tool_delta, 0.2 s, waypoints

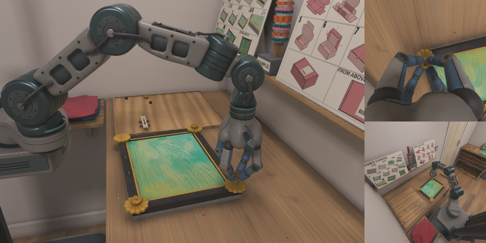R 141 439 612, 0 100 0, -73 0 68, 19, tips 0 -19 157, 19 0 157, 0 20 157, -20 0 157. Base. Camera 520, 0 44 90, 100 -1 0

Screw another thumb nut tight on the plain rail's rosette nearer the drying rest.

R500501500501500500486t500515492i478501488m498475486r524501486 B499500500
